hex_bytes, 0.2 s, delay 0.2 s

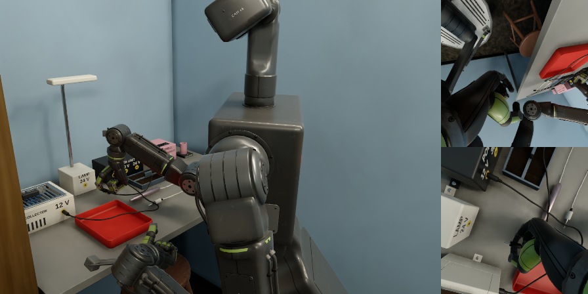R -399 578 1132, -62 71 -34, 54 70 48, 0, tips 17 35 107, 19 54 108, 6 45 63, -10 43 56, -22 42 51. L -147 526 804, 6 -19 98, -15 -97 -18, 14, tips 17 -27 106, 17 -67 107, 7 -44 74, -10 -41 66, -22 -39 59. Base. Camera 624, 1 33 94, 100 -2 0

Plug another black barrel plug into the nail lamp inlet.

87781C8437EC800823FFF800800800800800800800800800800800800800800800800800800800800800D95800800800800800800800800800800800800800800800800800800
